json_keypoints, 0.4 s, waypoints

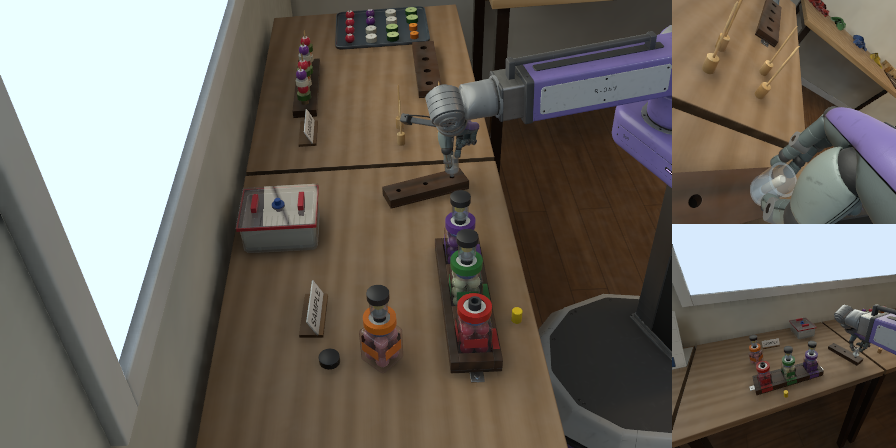R 480 -203 80, 0 0 -100, -67 -75 0, 25, tips 15 27 122, 24 66 123, 6 66 123, -8 29 69, -16 30 60. Base. Camera 1130 1054 1071, -21 -74 -64, -93 34 -9
{"arm": {"points": [480.7, -203.1, 200.4, 495.3, -186.3, 80.4, 465.6, -219.5, 80.5], "thumb": [15.1, 26.6, 121.8], "index": [23.6, 65.9, 123.3], "middle": [5.9, 66.2, 122.6], "ring": [-7.9, 28.7, 68.6], "little": [-16.3, 30.0, 59.5]}, "base": [0.0, 0.0, 0.000]}

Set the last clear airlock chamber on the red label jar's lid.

{"arm": {"points": [537.1, -161.2, 236.0, 545.2, -148.4, 116.0, 528.0, -174.0, 116.0], "thumb": [17.2, 44.0, 116.4], "index": [22.0, 55.3, 121.1], "middle": [6.3, 57.9, 119.7], "ring": [-7.9, 28.3, 63.6], "little": [-15.6, 30.0, 58.6]}}
